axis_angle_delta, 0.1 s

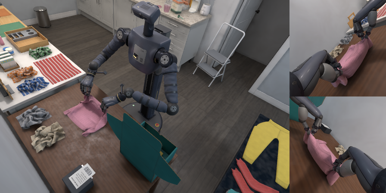R 520 -116 103, 34 21 -92, 78 49 40, 0, tips 16 35 125, 22 49 125, 6 50 125, -13 47 122, -27 49 110. L 516 70 103, 34 -20 -92, -80 45 -40, 0, tips 16 -34 123, 22 -48 125, 4 -44 124, -12 -47 122, -27 -49 109. Base. Camera 959 757 1057, -56 -43 -71, -69 72 11

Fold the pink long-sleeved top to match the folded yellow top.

right position: -1.9 0.0 -1.5; rotation: 0.43 -0.59 -0.68 2.3; thumb: 0.5 4.4 -2.5; index: -0.4 -2.5 -1.4; middle: -0.2 -1.2 -0.7; ring: 0.0 0.0 0.0; little: 0.0 0.0 0.0
left position: -1.8 0.0 -1.5; rotation: -0.22 -0.72 0.65 2.3; thumb: 0.4 -3.8 -2.0; index: -0.4 2.2 -1.2; middle: 0.2 0.9 -0.5; ring: 0.0 0.0 0.0; little: 0.0 0.0 0.0
base: 0.0 0.0 0.0
